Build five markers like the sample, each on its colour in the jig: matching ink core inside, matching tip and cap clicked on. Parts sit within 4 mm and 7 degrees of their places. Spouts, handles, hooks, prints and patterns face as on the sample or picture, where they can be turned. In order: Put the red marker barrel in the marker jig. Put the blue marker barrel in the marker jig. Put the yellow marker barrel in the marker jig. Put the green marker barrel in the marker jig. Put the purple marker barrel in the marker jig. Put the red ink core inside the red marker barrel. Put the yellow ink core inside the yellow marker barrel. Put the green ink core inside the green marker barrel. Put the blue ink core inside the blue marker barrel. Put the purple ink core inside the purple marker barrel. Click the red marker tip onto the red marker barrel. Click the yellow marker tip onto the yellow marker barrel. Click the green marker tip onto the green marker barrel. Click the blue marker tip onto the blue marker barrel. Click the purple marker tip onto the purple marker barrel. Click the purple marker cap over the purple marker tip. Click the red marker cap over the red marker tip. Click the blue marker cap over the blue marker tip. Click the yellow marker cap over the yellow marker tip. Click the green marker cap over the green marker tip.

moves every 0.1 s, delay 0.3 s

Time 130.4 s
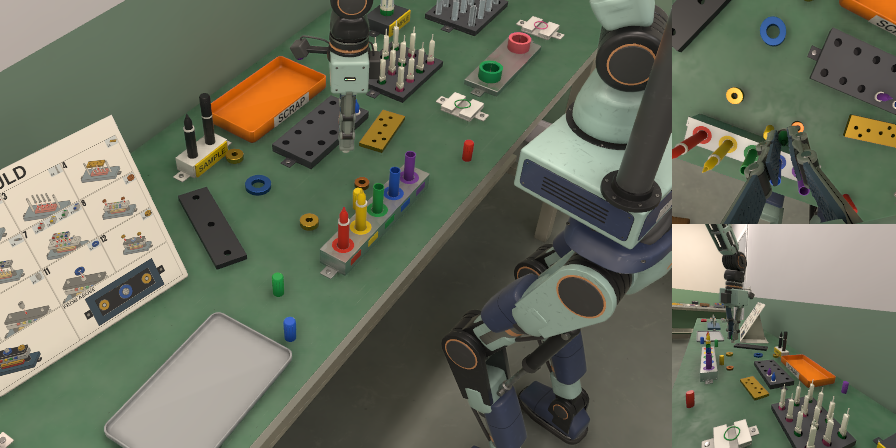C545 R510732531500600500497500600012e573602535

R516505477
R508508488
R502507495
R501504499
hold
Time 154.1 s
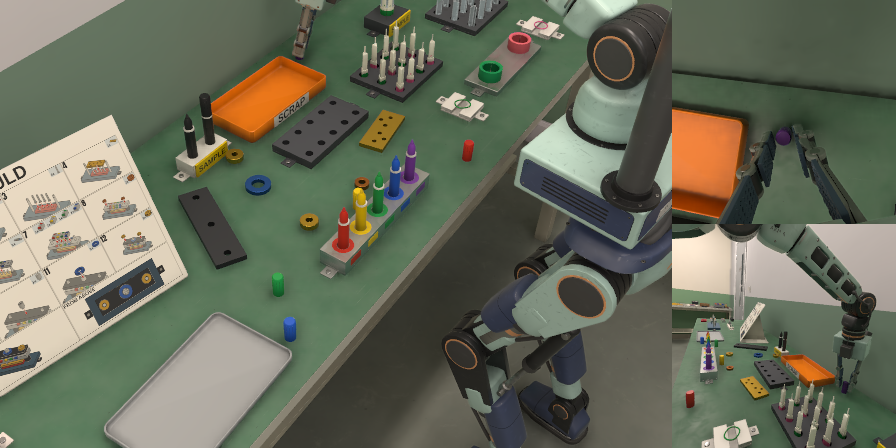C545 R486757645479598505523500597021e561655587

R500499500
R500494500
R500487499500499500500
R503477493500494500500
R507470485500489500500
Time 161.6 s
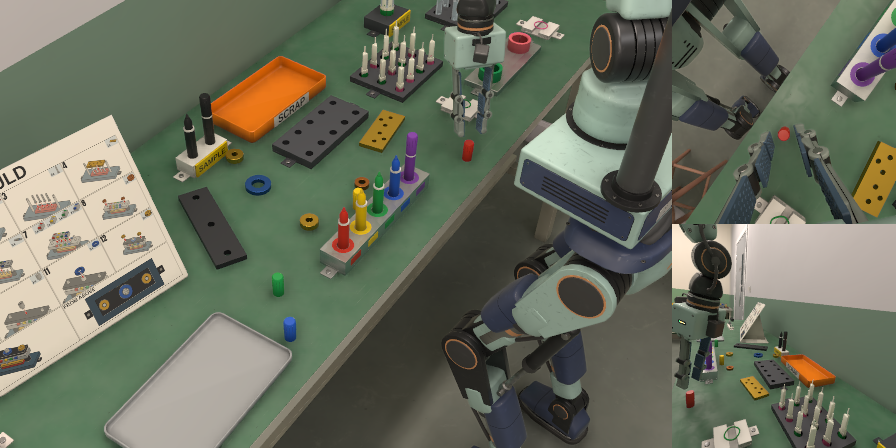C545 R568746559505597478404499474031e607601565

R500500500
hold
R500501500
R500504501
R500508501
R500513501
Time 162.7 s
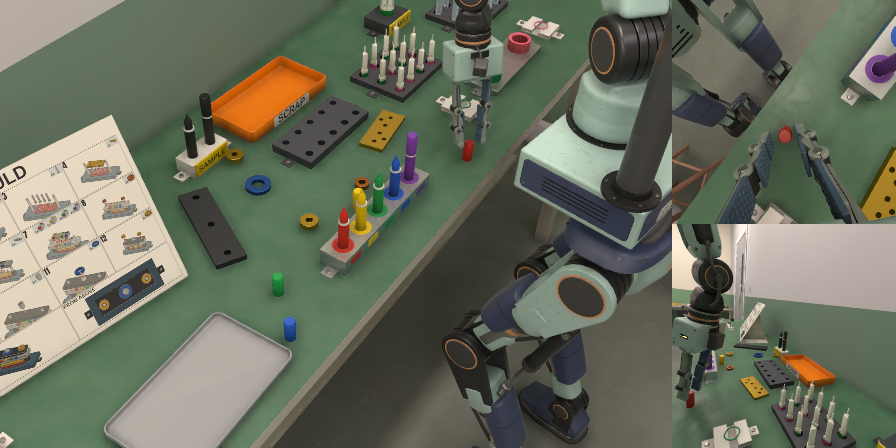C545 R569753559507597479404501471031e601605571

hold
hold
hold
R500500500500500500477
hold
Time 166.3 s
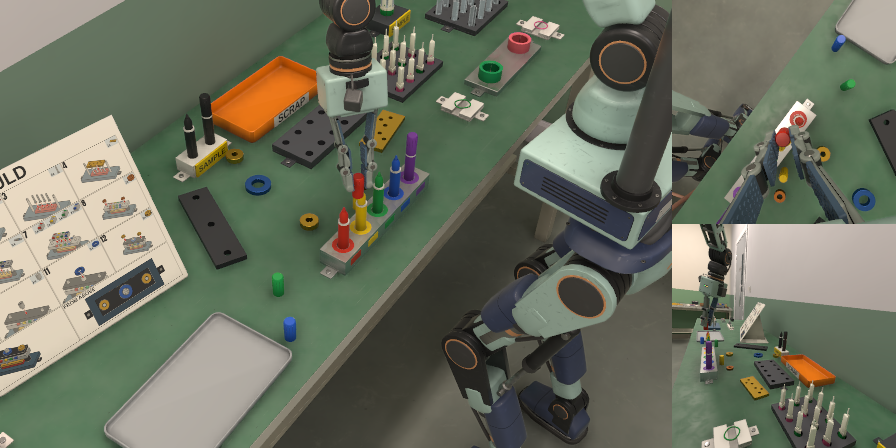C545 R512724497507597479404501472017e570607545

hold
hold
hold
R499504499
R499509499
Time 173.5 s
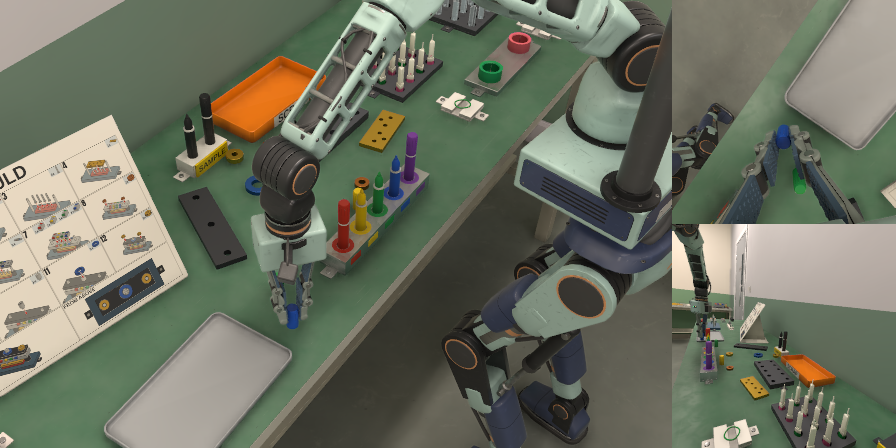C545 R487749451500600500404500471017e542635505

R531483536
R532484537500501499500
R534483534
R535481533
R532481534
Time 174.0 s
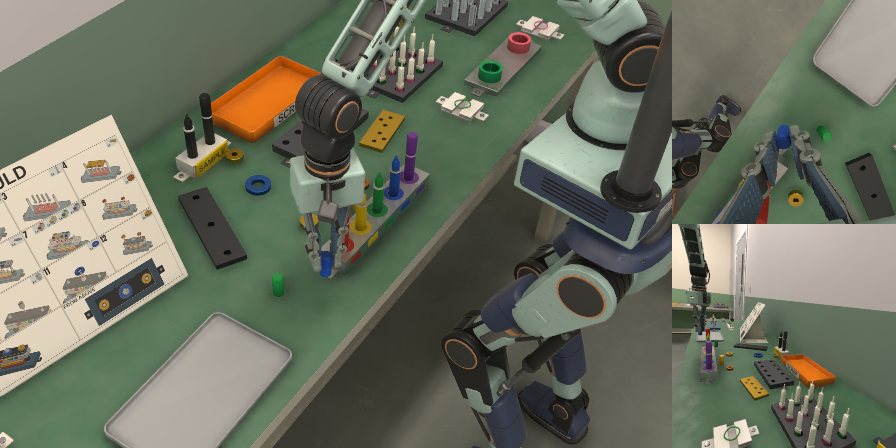C545 R499738467499600499404498472017e554616518

R528482537
R523484542501499499500
R519488546
R516492547
R515494548
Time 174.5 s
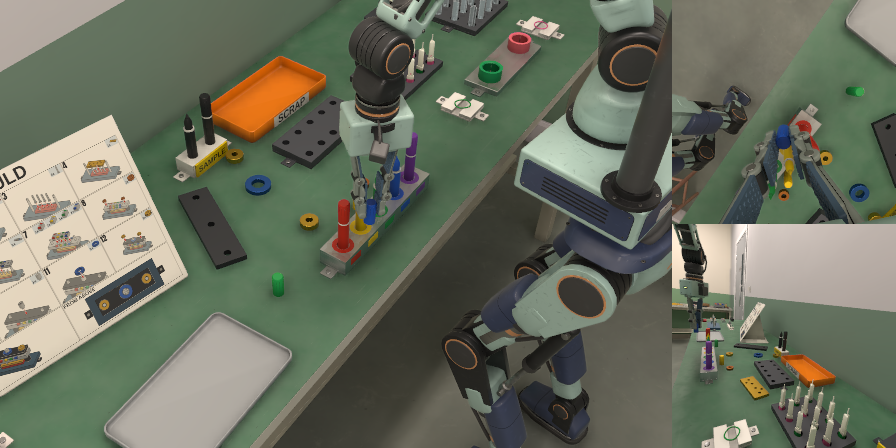C545 R518727488499600499404498473017e574601528

R515497547501499499500
R513500543
R509504533
R506507522
R503507511501499499500
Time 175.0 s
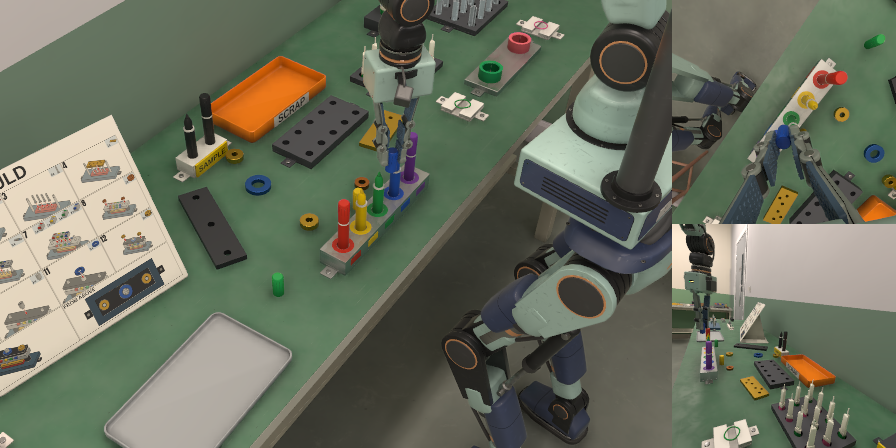C545 R527723514499600499404499472017e591594534

R501504504
R500502500
hold
hold
hold
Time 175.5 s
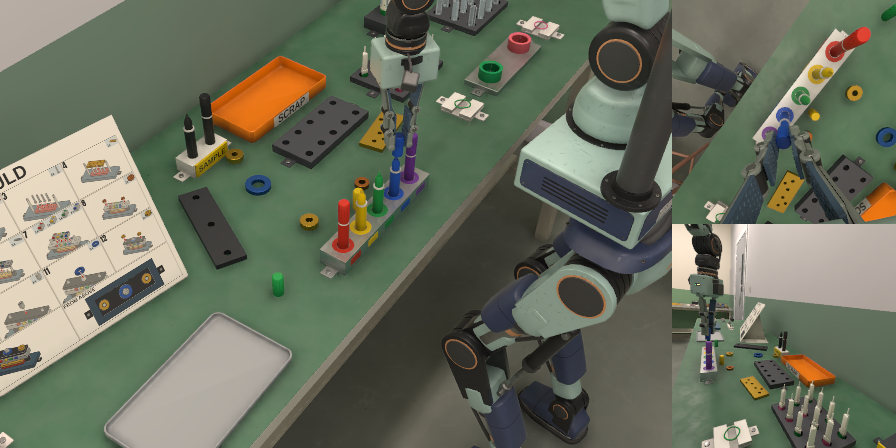C545 R530725524500600500404500471017e592594536

R499504501
R498509501
R498513501
R500515500
R501515500
R500515500
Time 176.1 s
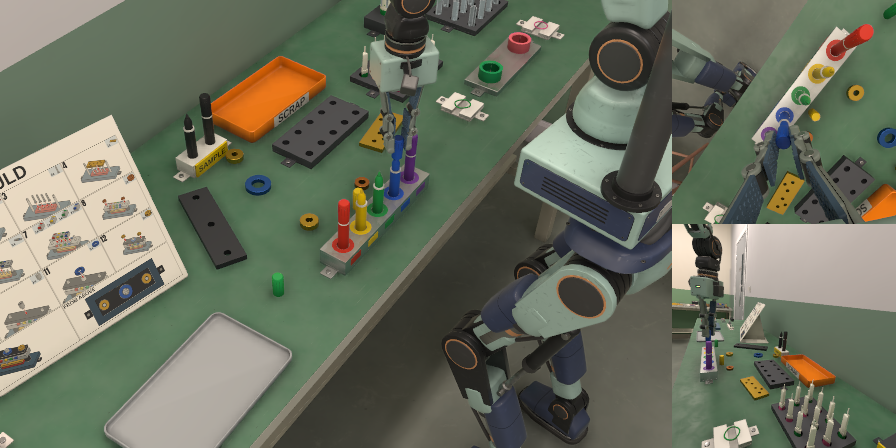C545 R530727525500600500404500471017e590595537

R500514500
R500512500
R501514500
hold
R502507500
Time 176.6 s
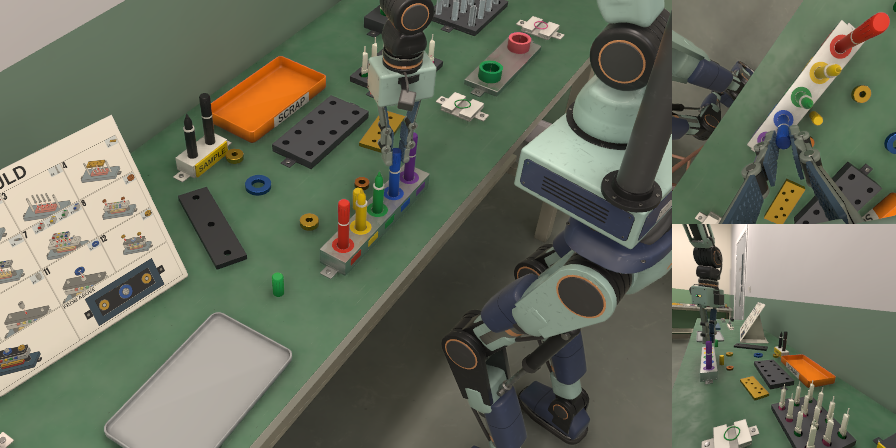C545 R530734525500600500404500471017e584597540

R502500500
R501496500500500500500
R501494500
R500494500
hold
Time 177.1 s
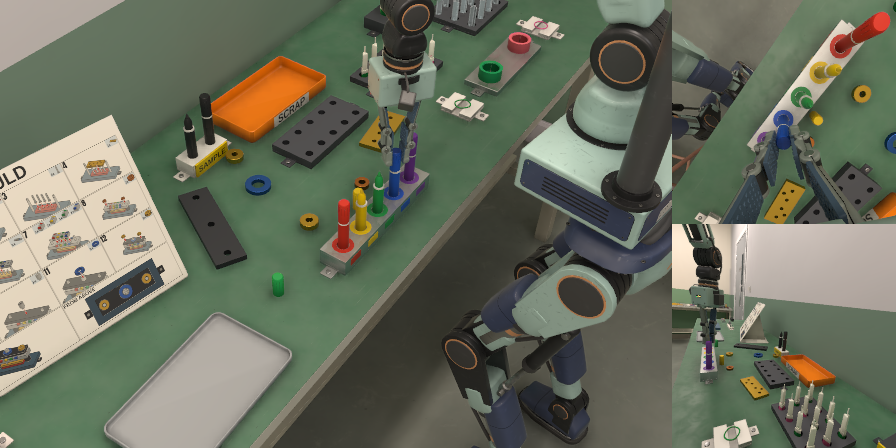C545 R530734525500600500404500471017e585597539

hold
hold
R500503500
R500505500
R500506500
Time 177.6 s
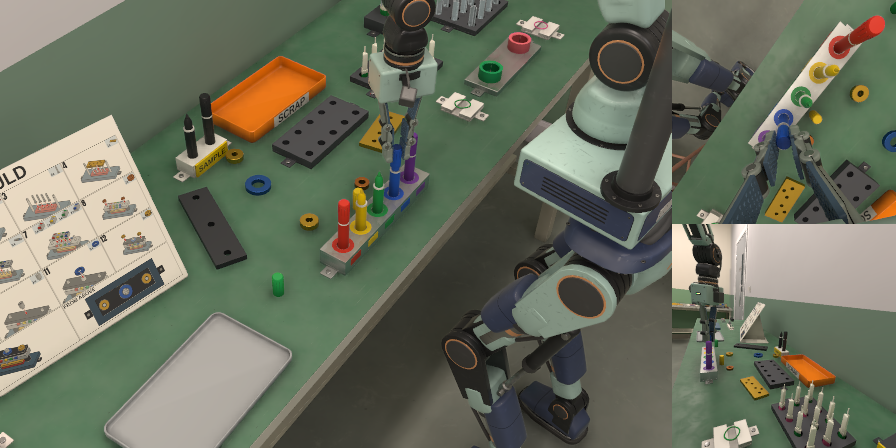C545 R530732525500600500404500471017e587597539

R501505500500500500514
hold
hold
hold
R499499500
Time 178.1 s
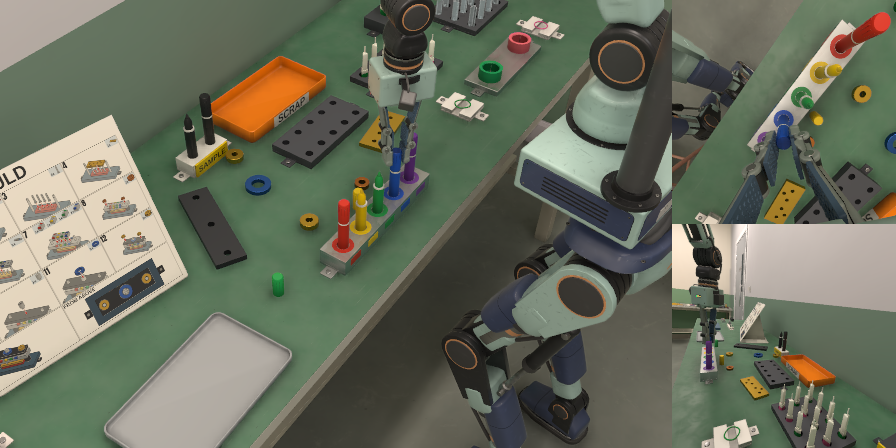C545 R530734525500600500404500471017e585597539

R499495500
R500489500
R501484500
R500483500
R500488500
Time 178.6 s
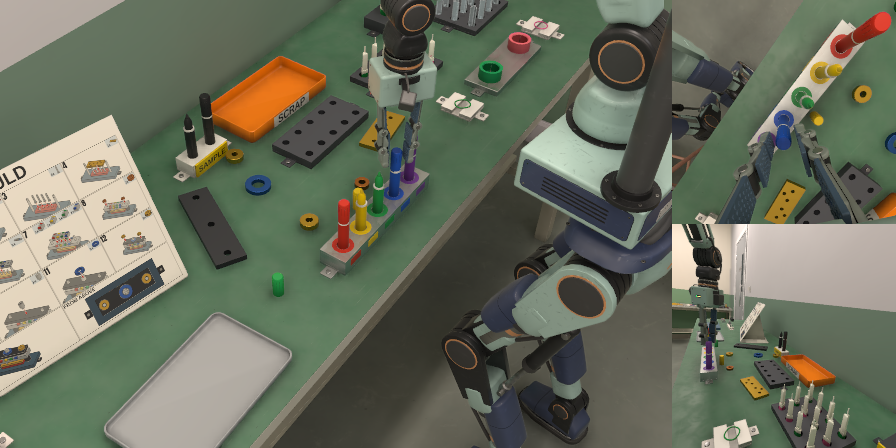C545 R530734525500600500404500471031e585597539

R500494500
R500498500
hold
hold
R500500500500500500469
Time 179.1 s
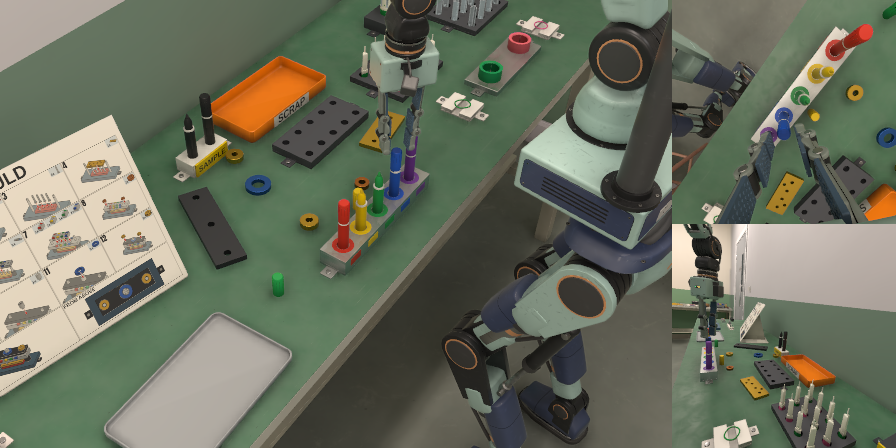C545 R530727525500600500404500471031e591595537

hold
hold
hold
hold
hold
R500503500
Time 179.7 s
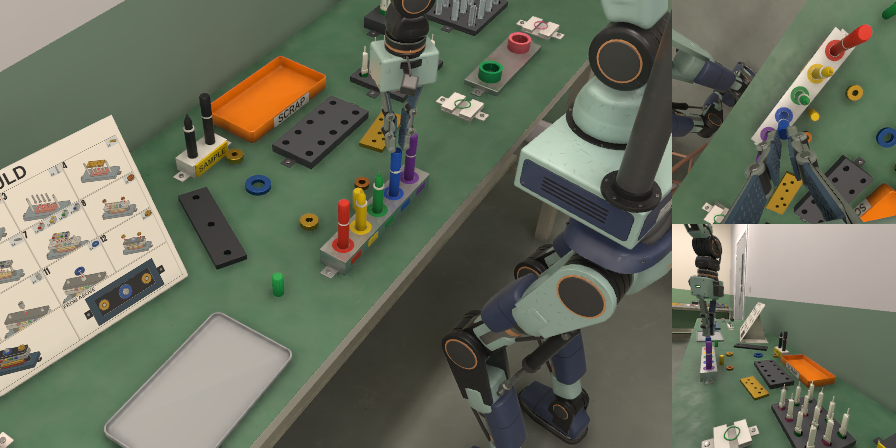C545 R530727525500600500404500471004e591595537

R500507500
R500511500
R500513500
R501514500
R502516500
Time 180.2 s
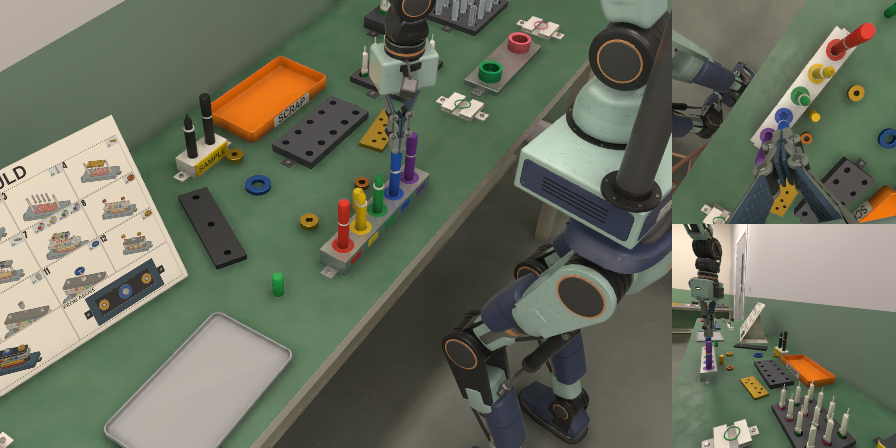C545 R530729525500600500404500471000e590595537

R502512500
R502503500
R502497500
R501493500
R500491500
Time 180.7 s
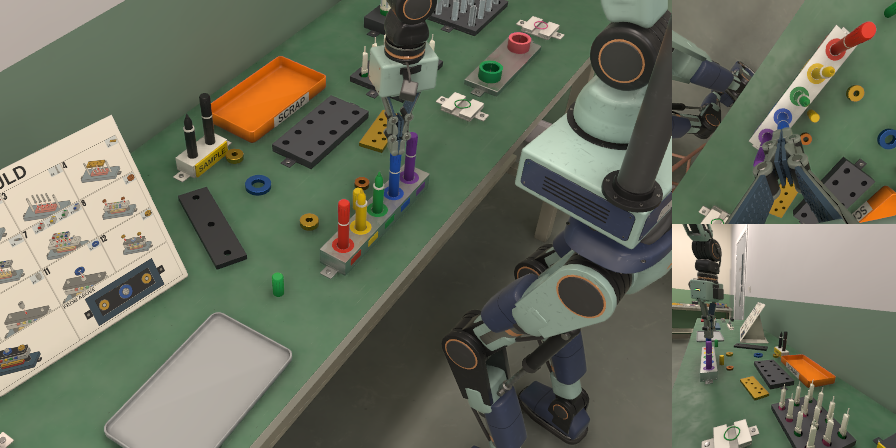C545 R530729524499600500404499471000e589596538

R500495500
hold
hold
R500496500500500500532
R499492500500499500500
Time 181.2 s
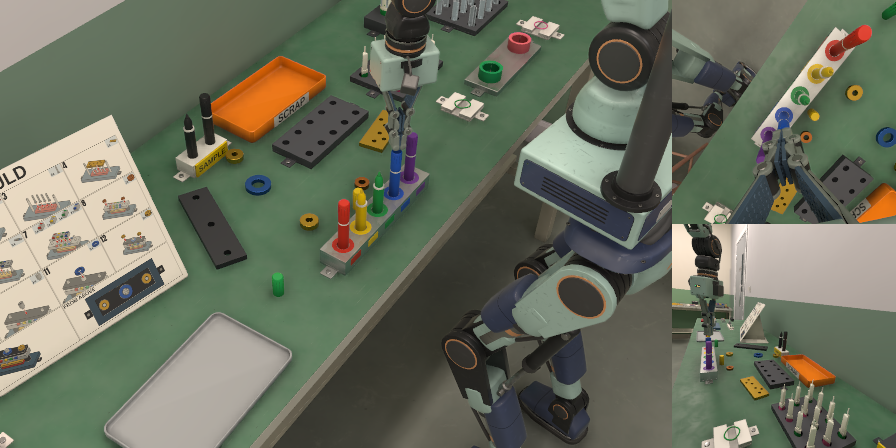C545 R530726524500600500404500471000e591595537

R495489501500495500500
R489490502500491499500
R479497502500488498500
R471507502501485498500
R470521502501483499500
R475533502500483500500
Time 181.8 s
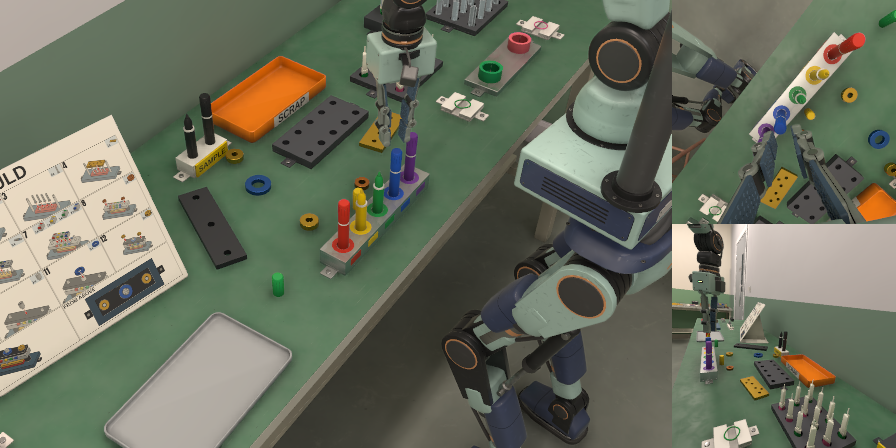C545 R528722525500600500407500464030e592594537

R485541499499483501500
R493543496499485502500
R498536495499488503500
R500525497499492503500
R501514498500496502500
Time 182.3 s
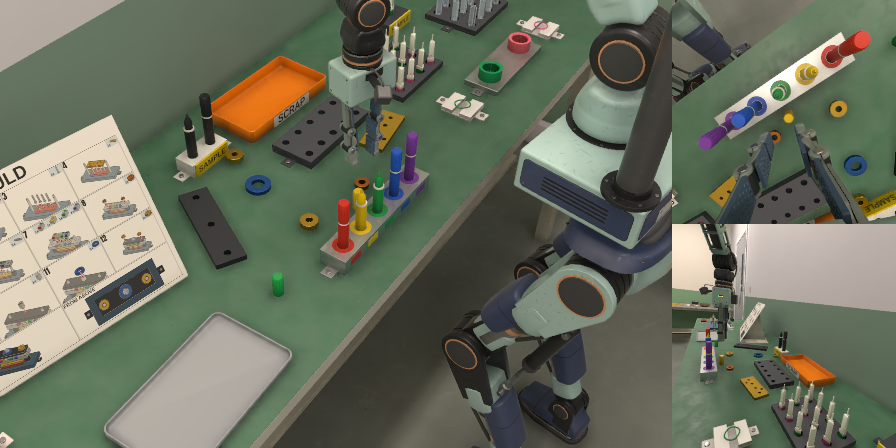C545 R515735525503600501422503438032e573605546

R501508499500498501500
R500503500
hold
hold
hold
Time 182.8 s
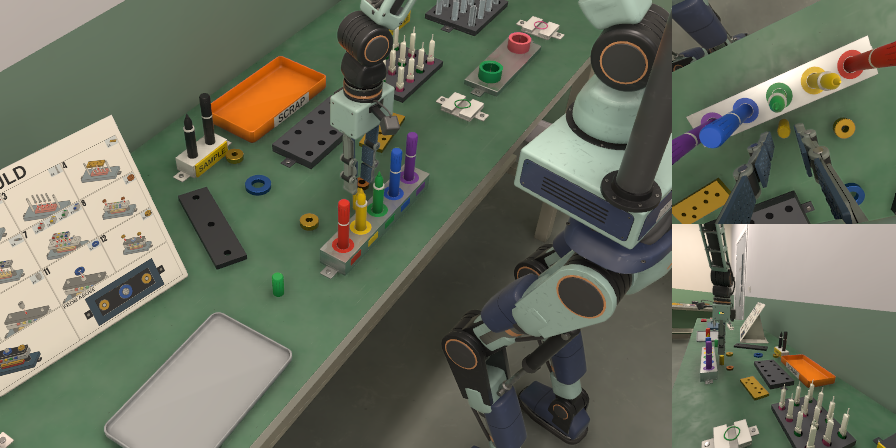C545 R514747524500600500431500428032e566611548

R500506501
R499513501500500499500
R499518500
R500519500
R501513500
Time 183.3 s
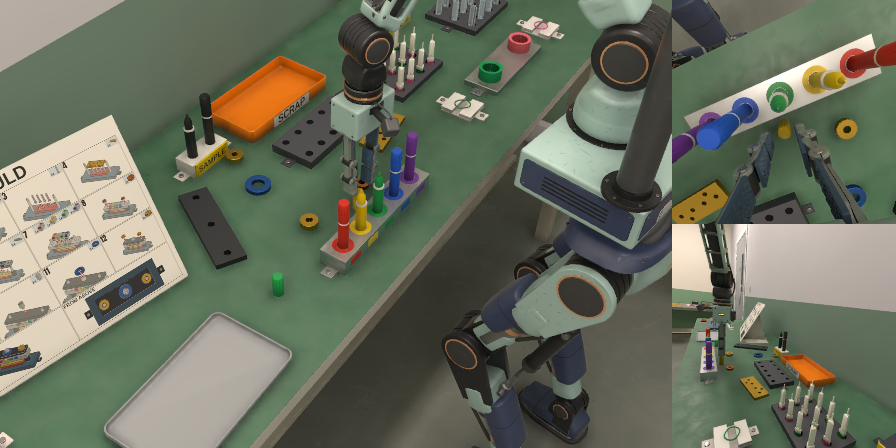C545 R514750524500600500431500427032e565611548

R500507500
hold
hold
hold
R500500500500500500477
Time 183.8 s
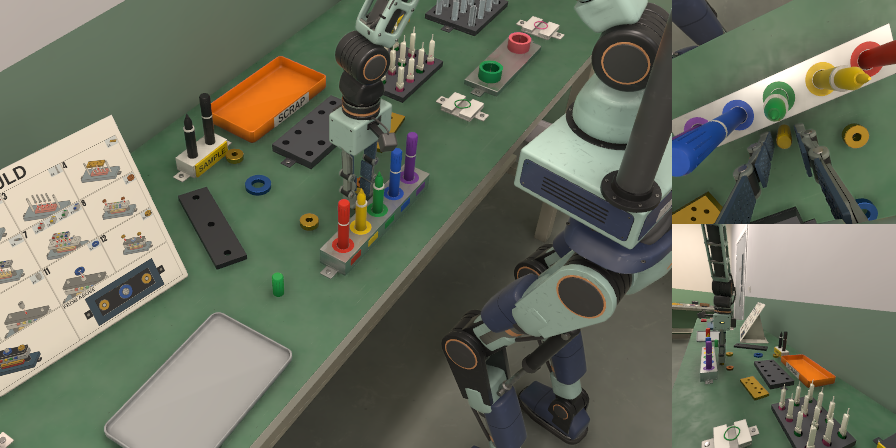C545 R514757524500600500431500427032e560616548

hold
hold
hold
hold
hold
hold
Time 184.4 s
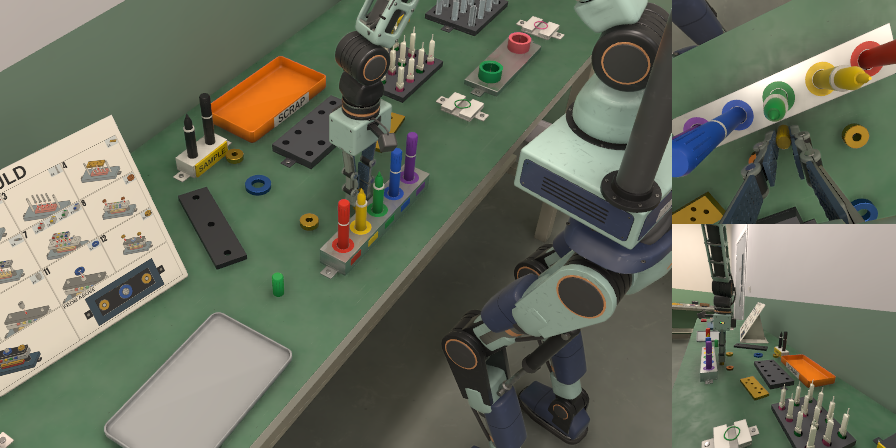C545 R514757524500600500431500427018e560616548

hold
R500497500
R500490500
R501479499
R501466496
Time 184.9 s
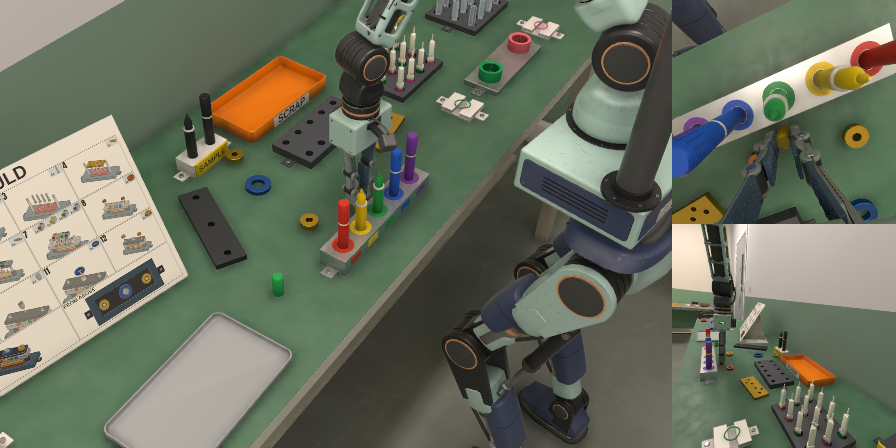C545 R514757524500600500431500427017e560616548

R500456490
R500451485
R500451479
R501453474
R501463471
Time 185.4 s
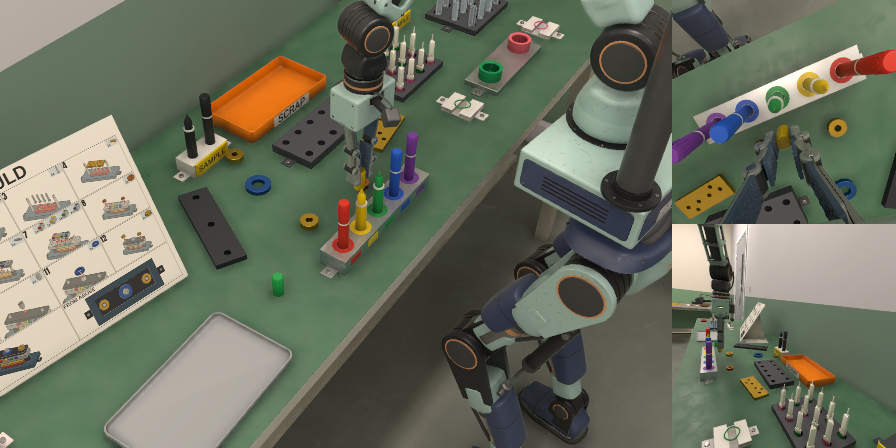C545 R514740521500600500431500427017e569608547

R500478470
R499495473
R499508480
R500513489500500500500
R500510496
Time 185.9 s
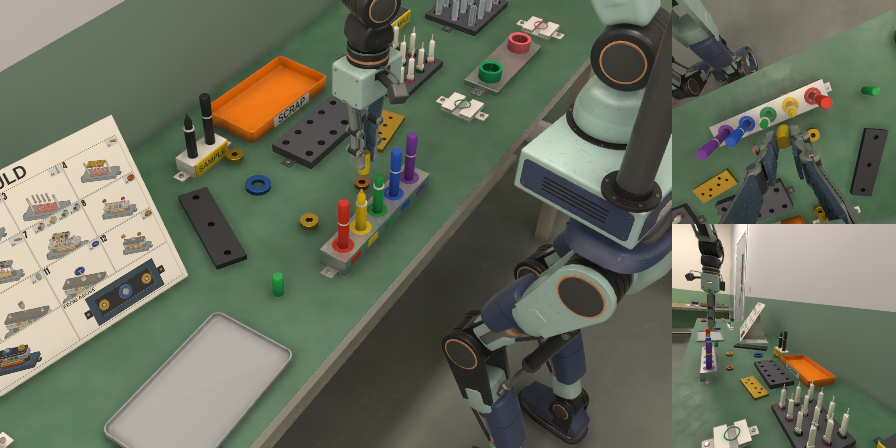C545 R515721507500600500431500427017e579600540

R500505499
hold
hold
hold
R499505500
